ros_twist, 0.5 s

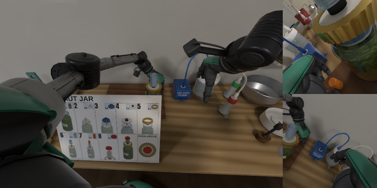R 458 19 302, 2 0 -100, 95 32 1, 96, tips 15 -12 123, 21 106 124, 4 106 125, -13 107 121, -28 104 102. L 596 239 62, 0 1 -100, -19 98 1, 23, tips 15 -21 124, 15 -74 125, 6 -44 74, -10 -40 66, -21 -39 60. Base. Head 30 42. Camera 102 41 578, 59 37 -72, 50 -87 -3

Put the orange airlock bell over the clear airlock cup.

right_twist: {linear: {x: 0.000, y: 0.000, z: 0.000}, angular: {x: 0.00, y: 0.00, z: 0.00}}
right_gripper: {position: 0.096}
right_thumb: {thumb_x: 0.000, thumb_y: 0.000, thumb_z: 0.000}
right_index: {index_x: 0.000, index_y: 0.000, index_z: 0.000}
right_middle: {middle_x: 0.000, middle_y: 0.000, middle_z: 0.000}
right_ring: {ring_x: 0.000, ring_y: 0.000, ring_z: 0.000}
right_little: {little_x: 0.000, little_y: 0.000, little_z: 0.000}
left_twist: {linear: {x: -0.001, y: -0.002, z: -0.005}, angular: {x: 0.00, y: 0.00, z: 0.00}}
left_gripper: {position: 0.017}
left_thumb: {thumb_x: 0.000, thumb_y: -0.011, thumb_z: 0.000}
left_index: {index_x: 0.000, index_y: 0.008, index_z: 0.000}
left_middle: {middle_x: 0.000, middle_y: 0.000, middle_z: 0.000}
left_ring: {ring_x: 0.000, ring_y: 0.000, ring_z: 0.000}
left_little: {little_x: 0.000, little_y: 0.000, little_z: 0.000}
cmd_vel: {linear: {x: 0.000, y: 0.000}, angular: {z: 0.000}}
head: {pan: 0.00, tilt: 0.00}
